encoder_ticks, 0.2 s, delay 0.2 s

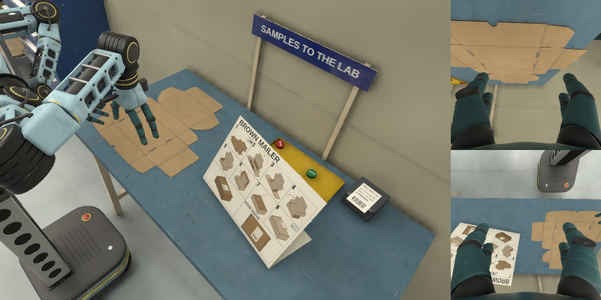R joints 49 116 -26 130 -61 98 116, 289 -377 389, 0 0 -100, 0 100 0, 112, tips 19 -66 131, 19 66 131, -19 66 131, -19 -66 131. L joints 90 7 -126 135 31 -100 48, 334 34 155, 72 0 -70, 0 100 0, 112, tips 19 66 131, 19 -66 131, -19 -66 131, -19 66 131. Torso joints 775. Base. Camera 5 -952 956, 51 44 -73, 70 -71 6
2601,3362,1755,3525,1358,3162,3367,112,19,-66,131,19,66,131,-19,66,131,-19,-66,131,3069,2125,619,3582,2405,913,2597,112,19,66,131,19,-66,131,-19,-66,131,-19,66,131,775,0,0,2048

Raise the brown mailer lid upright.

2605,3366,1751,3525,1359,3161,3364,112,19,-66,131,19,66,131,-19,66,131,-19,-66,131,3068,2123,620,3581,2406,910,2597,112,19,66,131,19,-66,131,-19,-66,131,-19,66,131,775,5,22,2036
